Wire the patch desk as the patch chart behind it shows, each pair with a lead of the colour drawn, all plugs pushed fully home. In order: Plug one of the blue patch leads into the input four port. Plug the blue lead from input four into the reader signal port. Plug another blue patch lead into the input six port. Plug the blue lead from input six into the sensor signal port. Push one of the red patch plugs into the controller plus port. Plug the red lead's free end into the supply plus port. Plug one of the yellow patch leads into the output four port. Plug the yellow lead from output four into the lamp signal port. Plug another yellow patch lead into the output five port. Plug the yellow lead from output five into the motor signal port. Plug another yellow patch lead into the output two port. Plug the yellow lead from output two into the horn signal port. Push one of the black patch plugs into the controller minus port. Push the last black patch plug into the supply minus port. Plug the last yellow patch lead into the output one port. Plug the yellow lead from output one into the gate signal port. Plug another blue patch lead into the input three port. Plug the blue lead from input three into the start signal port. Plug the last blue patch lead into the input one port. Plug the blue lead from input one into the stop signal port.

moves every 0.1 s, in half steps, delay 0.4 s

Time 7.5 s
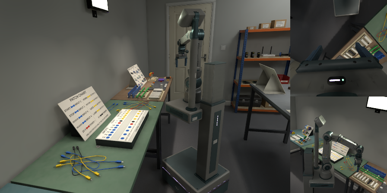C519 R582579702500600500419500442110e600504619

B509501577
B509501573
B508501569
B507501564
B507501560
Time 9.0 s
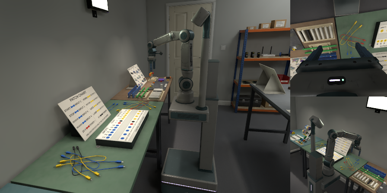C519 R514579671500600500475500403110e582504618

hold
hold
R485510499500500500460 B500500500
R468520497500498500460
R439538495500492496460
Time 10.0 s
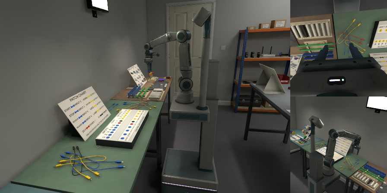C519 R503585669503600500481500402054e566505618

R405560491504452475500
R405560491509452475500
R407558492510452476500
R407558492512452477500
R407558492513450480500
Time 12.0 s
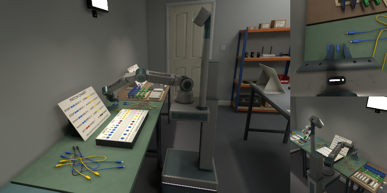C519 R422654661523569568595500469027e488578605

hold
R501500503500502500494
R500504504
R501506507500504500500
R501508507500506500500
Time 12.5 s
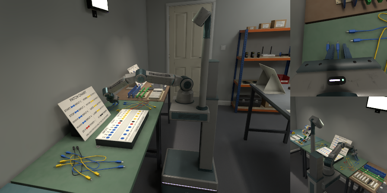C519 R422655661522569568595500469027e488578605

R502510505
R502512501
R500510500
R500510500
R500512500
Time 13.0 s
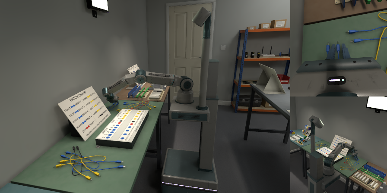C519 R423656662525569568594500466021e487580606

R500512500
R500512500
R500512500
R500500500
hold
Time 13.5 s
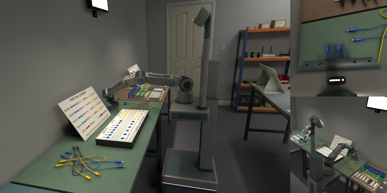C519 R423659662525569568594500466021e487583607

hold
hold
hold
hold
R502500501499500502479
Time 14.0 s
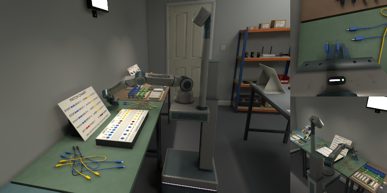C519 R422660662525569568594500466021e487583607

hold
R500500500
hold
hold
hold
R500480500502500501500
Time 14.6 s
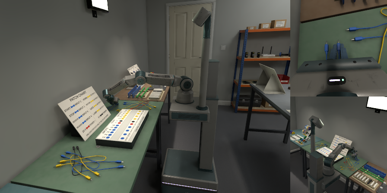C519 R423660662524570567594500466011e487582606

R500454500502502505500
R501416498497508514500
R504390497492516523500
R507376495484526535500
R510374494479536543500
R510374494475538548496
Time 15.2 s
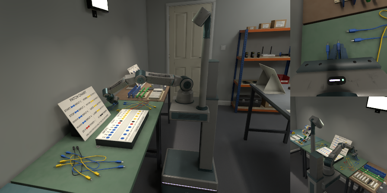C519 R423653662523570567594503465012e489574606

R508376493475538548500
R509376491473538547496
R510376489473538547500
R511372492473538547500
R511370492475538548500
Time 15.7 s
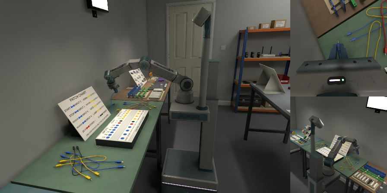C519 R425620661510586549574527438011e503544610

R510368489476538546500e575436503
R510366489474536545500e573446502
R510366489473534547500e572452504
R511366492473536547500e572456504
R511364492472534544500
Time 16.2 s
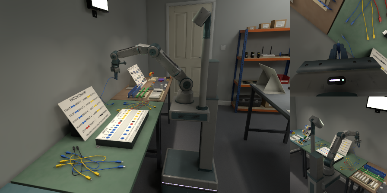C519 R427586658483594528532533411011e523523614

R509366491473530542500
R509370491479524541500
R509374491484518535500
R508390493491510525500
R505412494498504517500
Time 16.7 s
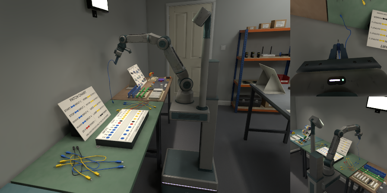C519 R430549655451586516490513401011e542512615

R505440496
R504462497
R500484500502500501500
R497496501
hold
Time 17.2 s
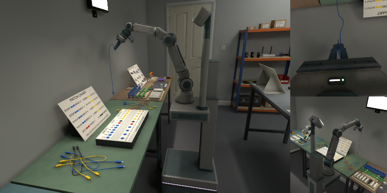C519 R432520653433573515477499403011e548509616

hold
hold
hold
hold
hold
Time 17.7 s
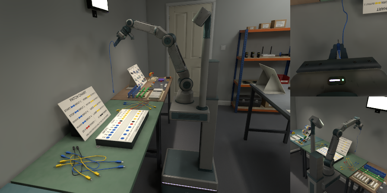C519 R432517653433572516477500403011e547510616

hold
hold
hold
hold
hold
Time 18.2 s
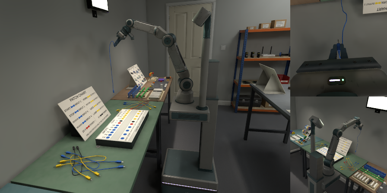C519 R432517653433572516477500403011e547510616

hold
hold
hold
hold
hold
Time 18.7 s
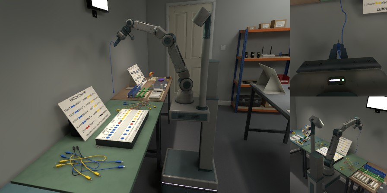C519 R432517653433572516477500403011e547510616

hold
hold
hold
hold
hold
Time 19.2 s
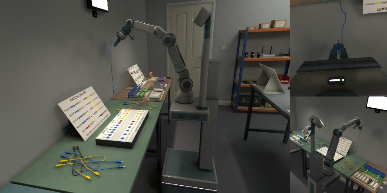C519 R432517653433572516477500403011e547510616

hold
hold
hold
hold
hold
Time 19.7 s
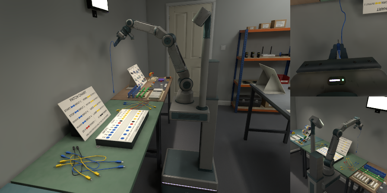C519 R432517653433572516477500403011e547510616

hold
hold
hold
hold
hold
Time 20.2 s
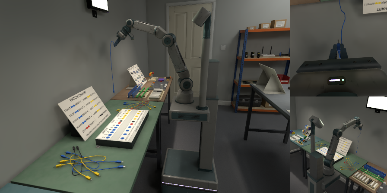C519 R432517653433572516477500403011e547510616

hold
hold
hold
hold
hold
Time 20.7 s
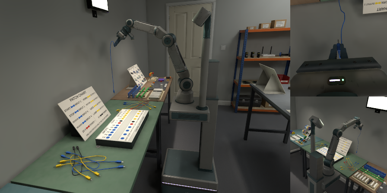C519 R432517653433572516477500403011e547510616

hold
hold
hold
hold
hold
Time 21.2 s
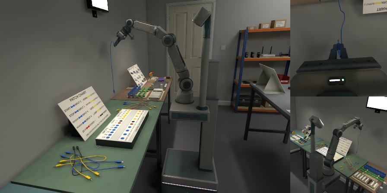C519 R432517653433572516477500403011e547510616

hold
hold
R505500494
R512500486499500497500
R519498476497500496500
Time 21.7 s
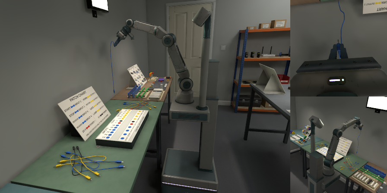C519 R432517653433572516477500403011e547510616

R523500469498500495500
R529502461499500493500
R535502455499500493500
R541504447497500492500
R546504438497500489500
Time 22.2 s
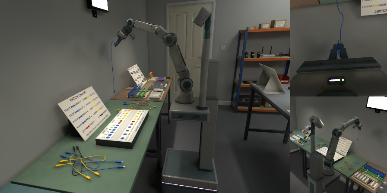C519 R436517649435574515477500403011e551508614

R553506429498500487500
R557510422498500487500
R563512411496500486500
R566514404495500484500
R563518402497500485500
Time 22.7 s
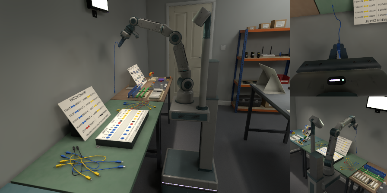C519 R447518633441580514477500403011e562506612

R555520404496500486500
R547524410496498486500
R538528414497498489500
R531532419498500490500
R525534423497500492500
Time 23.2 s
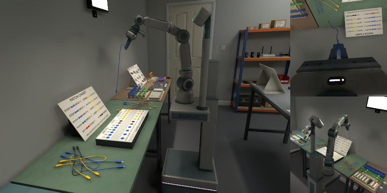C519 R464522608451586512477500403011e573504612

R516540427497500492500
R509544432
R501548437497500496500
R495552441
R483552442499498502500
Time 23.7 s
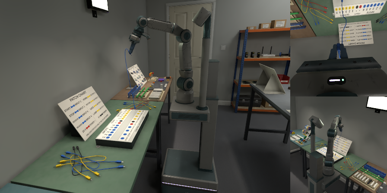C519 R472531587459591510477500403011e574504611

R475552440503498508500
R467558430505500516500
R461566419504500522500
R460572413505500525500
R460576413506500528500
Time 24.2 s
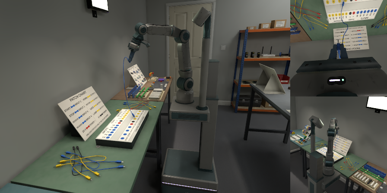C519 R469545570458590510478500403011e570505606

R461580414506500528500e466516444
R464586418505498525500
R466590423502498517500
R466594432502500510500
R466598435
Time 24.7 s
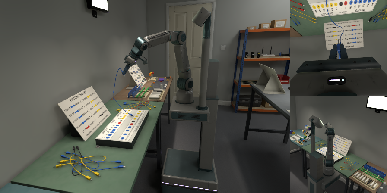C519 R458565548439578515477500403011e561507595

R469602434
R470602437
R471602439
R472606445
R476610451
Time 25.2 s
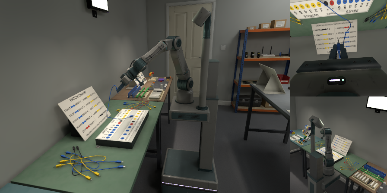C519 R449591528433572516477500403011e548517576

R483612464
R491610479
R496598491
R499582497
R500556500
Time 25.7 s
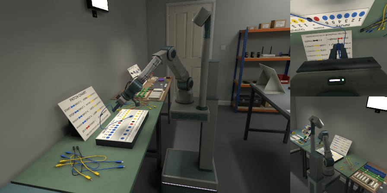C519 R443620514433572516477500403011e537534559

R502534501
R501514503
R499504502
hold
hold
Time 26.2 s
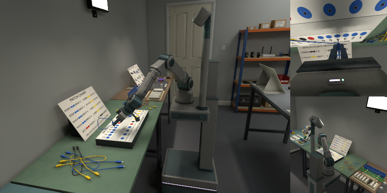C519 R442640513433572516477500403011e534544551

R499500502
R495502504
R493504505
R492504507
R495506506
R498508504
R500510500
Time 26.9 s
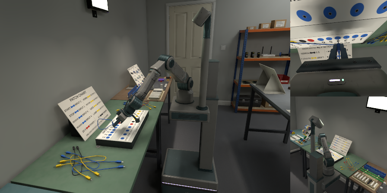C519 R442641514433572516477500403011e533544550

R501512498
R500512500
R500512500
R500518500
R500522500
